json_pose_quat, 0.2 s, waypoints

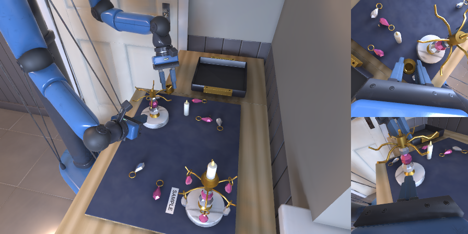R 390 -182 71, 28 85 -44, 95 -31 1, 0. L 447 -17 105, 23 -40 -89, -88 -48 -1, 31. Base. Camera 634 -731 668, -16 69 -71, 98 22 0
{"right": {"position": [0.390, -0.182, 0.071], "rotation": [0.310, -0.686, -0.499, -0.430], "gripper": 0.000}, "left": {"position": [0.447, -0.017, 0.105], "rotation": [0.118, 0.837, -0.494, 0.204], "gripper": 0.031}, "base": [0.000, 0.000, 0.000]}

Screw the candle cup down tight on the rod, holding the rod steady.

{"left": {"position": [0.436, -0.035, 0.156], "rotation": [0.134, 0.807, -0.544, 0.187], "gripper": 0.000}}
